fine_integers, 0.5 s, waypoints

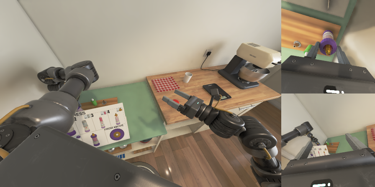R 443 -14 1288, 42 90 -7, 84 -42 -33, 110. L 347 643 1008, 0 0 -100, -57 82 0, 55. Camera 124 26 1615, 63 23 -74, 34 -94 0
44288,-1415,128808,-16604,-6960,-12415,11000,34715,64341,100846,9292,-29991,-44,5459

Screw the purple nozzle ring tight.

44382,-1338,128777,-16612,-6957,-12406,11000,34773,64343,100721,15462,-27319,-39,6959
